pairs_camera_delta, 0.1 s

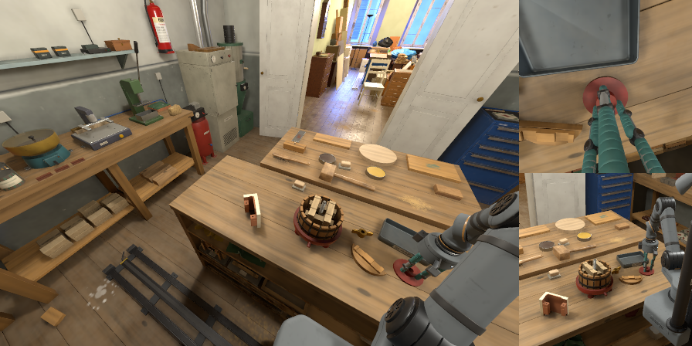R 597 381 681, 0 75 66, 100 5 -6, 39. Base. Camera 762, 0 -75 -66

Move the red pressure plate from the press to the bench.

position x=-1 y=+2 z=+1 rotation rx=+0.1 ry=+0.0 rz=+0.0 grip=+21 | base forward=+0 left=+0 turn_left=+0.0
